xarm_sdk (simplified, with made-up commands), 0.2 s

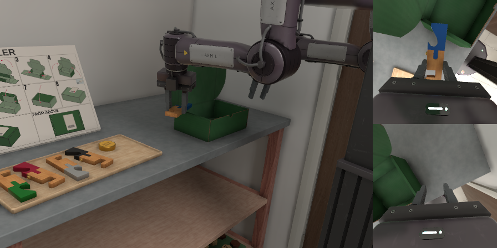R 442 -234 115, 24 0 -97, -26 -96 -6, 44. L 439 157 114, 10 -16 -98, -86 -51 0, 40. Base. Camera -387 810 422, 72 -61 -32, -62 -78 8
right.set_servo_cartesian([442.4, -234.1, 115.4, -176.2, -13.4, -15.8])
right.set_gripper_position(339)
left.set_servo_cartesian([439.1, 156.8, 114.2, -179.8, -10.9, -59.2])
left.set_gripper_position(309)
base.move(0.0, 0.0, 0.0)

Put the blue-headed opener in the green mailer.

right.set_servo_cartesian([442.4, -234.0, 115.3, -176.3, -13.5, -15.8])
left.set_servo_cartesian([452.7, 98.5, 116.5, -180.0, -11.1, -69.9])
left.set_gripper_position(236)
